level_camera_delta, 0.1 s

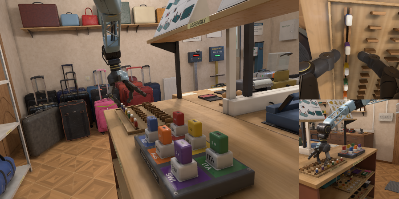R -171 221 1033, 10 99 3, 95 -10 31, 35, tips 0 -31 176, 30 124 157, 0 28 178, -30 123 159. Camera 304, -2 21 98, 100 9 0

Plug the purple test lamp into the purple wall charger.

R499518500500500500492t500505500i500500500m500496500r500503498
